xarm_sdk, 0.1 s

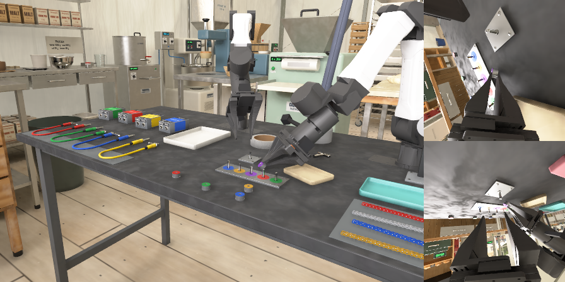R 336 -66 70, 45 51 -73, -74 67 1, 40. L 360 33 24, 50 -49 -71, -50 50 -70, 11. Camera 1031 463 308, -70 -66 -28, -69 73 1
right.set_servo_cartesian([336.3, -66.1, 70.2, 179.5, 43.2, -132.2])
right.set_gripper_position(450)
left.set_servo_cartesian([360.3, 33.4, 23.9, -135.4, 0.4, -134.5])
left.set_gripper_position(127)

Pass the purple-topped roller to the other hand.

right.set_gripper_position(444)
left.set_gripper_position(14)
